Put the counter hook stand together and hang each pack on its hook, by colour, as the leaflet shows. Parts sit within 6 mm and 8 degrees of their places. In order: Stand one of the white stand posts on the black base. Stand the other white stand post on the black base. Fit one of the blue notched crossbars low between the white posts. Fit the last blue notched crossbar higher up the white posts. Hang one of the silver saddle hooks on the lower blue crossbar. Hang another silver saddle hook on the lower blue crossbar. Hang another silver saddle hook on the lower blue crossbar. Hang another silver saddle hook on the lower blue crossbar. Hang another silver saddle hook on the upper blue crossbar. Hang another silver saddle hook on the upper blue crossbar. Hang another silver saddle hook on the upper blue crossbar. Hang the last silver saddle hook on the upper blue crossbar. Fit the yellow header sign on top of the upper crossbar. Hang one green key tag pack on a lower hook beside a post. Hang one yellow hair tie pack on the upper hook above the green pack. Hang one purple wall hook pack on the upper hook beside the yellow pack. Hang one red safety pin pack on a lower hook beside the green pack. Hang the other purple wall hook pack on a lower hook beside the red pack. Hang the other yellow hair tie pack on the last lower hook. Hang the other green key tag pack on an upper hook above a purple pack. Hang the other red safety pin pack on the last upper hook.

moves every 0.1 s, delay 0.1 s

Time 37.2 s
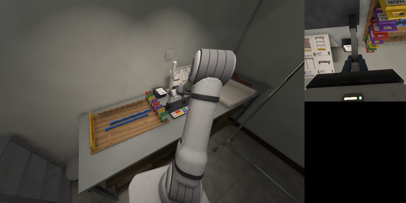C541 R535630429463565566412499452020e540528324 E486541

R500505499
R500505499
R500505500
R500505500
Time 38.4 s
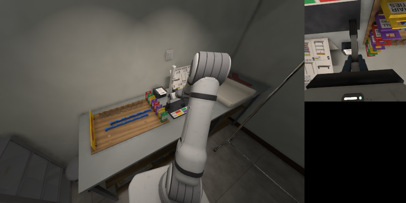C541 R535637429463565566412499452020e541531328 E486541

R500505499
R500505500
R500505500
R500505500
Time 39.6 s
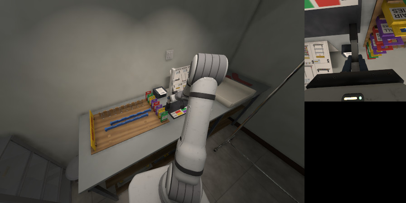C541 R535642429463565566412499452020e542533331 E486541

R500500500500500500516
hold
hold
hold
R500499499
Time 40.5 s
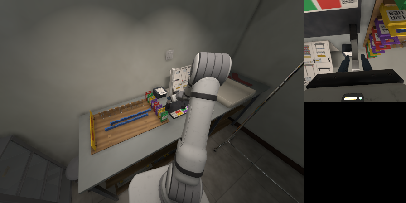C541 R536639426463565566412499452036e542531329 E486541

R497479471499491494500
R485480468498487492500
R473484469498484490500
R467488472497483490500
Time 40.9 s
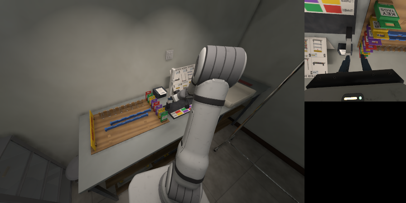C541 R533631414460570560420507440033e539524317 E486541

R462493476497483490500
R459496479497484490500
R456499481496484490500
R455501483496483489500
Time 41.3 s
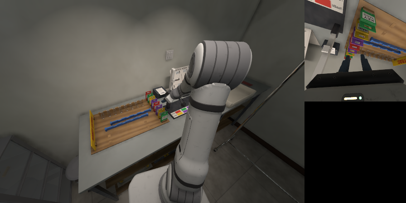C541 R518628404459578547439515422033e533520309 E486541

R455504484496483490500
R454506485496484490500
R454507487496484490500
R454509488497484490500
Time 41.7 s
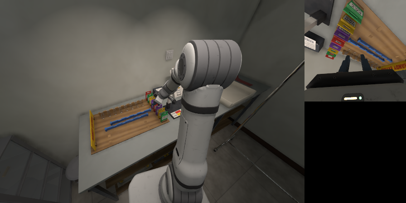C541 R501629398461585535458517411033e526519306 E486541

R455511489496484490500
R455513489496484490500
R456515490496484490500
R457516491496484490500
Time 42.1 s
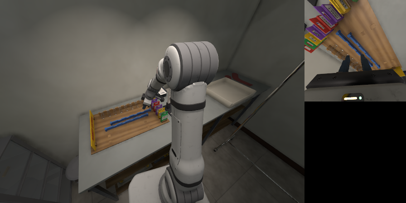C541 R482634393468592522483517403033e518521310 E486541

R458518492496484490500
R459520493497484490500
R462522493497484490500
R464523493497484490500
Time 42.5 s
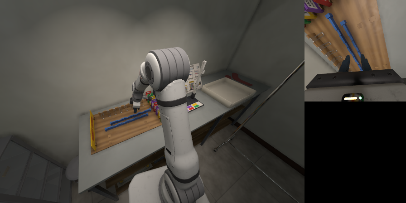C541 R462643389480598510512512401033e507526318 E486541

R467526494496484490500
R471529495497484490500
R478532496497485491500
R485532497498487492500
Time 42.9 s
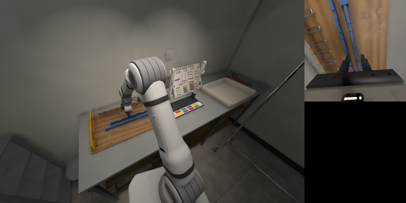C541 R449654387494600502536504407033e494534326 E486541

R492527498499492495500
R497519499
R500510500500499500500
hold
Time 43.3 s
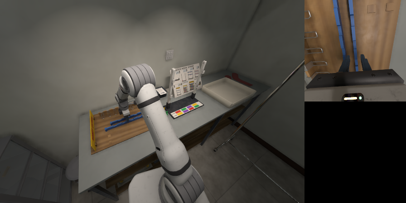C541 R446664386500600500545500411033e487541331 E486541

hold
hold
R501504499
R501510499500500500487
R501517499
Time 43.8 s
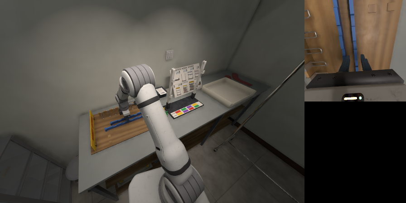C541 R446665386500600500545500411033e486542332 E486541

R501519500
R501516500
R500511500
R500505499
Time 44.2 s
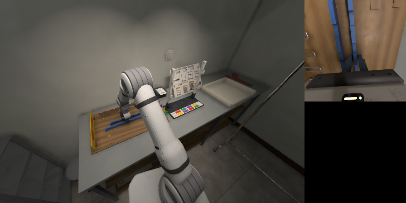C541 R447672386500600499545499411020e484546335 E486541

hold
hold
R500500500500500500480
hold
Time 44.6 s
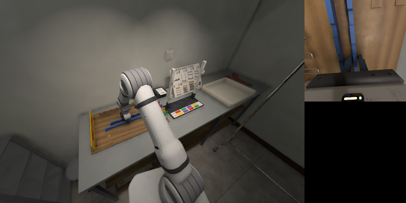C541 R447674386500600500545500411020e484546335 E486541

hold
hold
hold
hold
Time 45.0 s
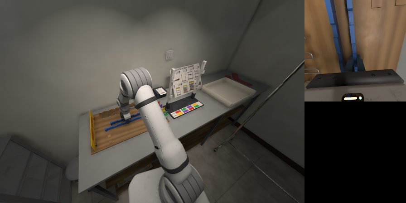C541 R447674386500600500545499411010e484546335 E486541

R500498500
R500491500
R501482500
R505471498502499498500
R510463497503498497500
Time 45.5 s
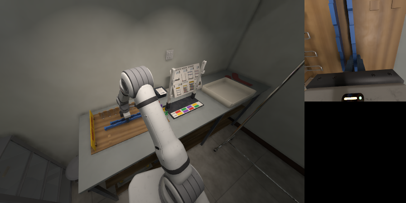C541 R447669386500600500545500411010e485544334 E486541

R519456495504496496500
R530455495504496496500
R539459496503497497500
R543463498502498498500
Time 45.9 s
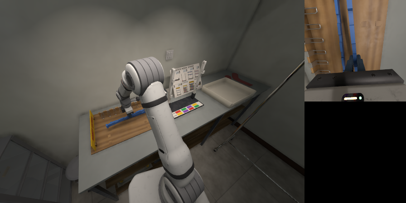C541 R457651384505600506550502413010e493534324 E486541

R547469500502498499500
R550473501
R552477503501500500500
R552480505500501501500
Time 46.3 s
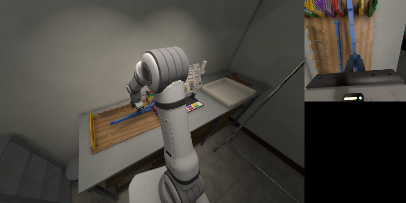C541 R476639384506599508552504415010e506525315 E486541

R553483506499501502500
R554485507499501502500
R554487509499501502500
R553488510499501502500
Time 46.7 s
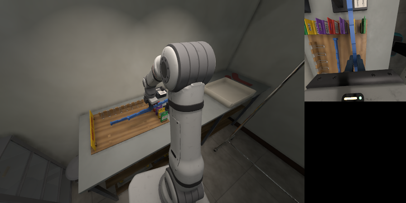C541 R498632387502600507551505414010e516521309 E486541

R554490512499502502500
R554491514499502502500
R553492515499502502500
R552493516498501502500
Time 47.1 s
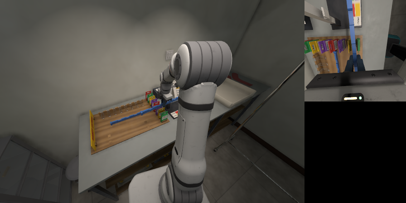C541 R521628392499600505548505413010e524520310 E486541

R552494518498501501500
R552495521498502501500
R551495523498502501500
R550495525
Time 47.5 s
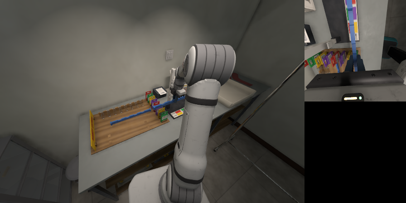C541 R542626401496600502546504411010e532523316 E486541

R548495528499501500500
R546496530499501500500
R544496534499500499500
R541497537499500499500
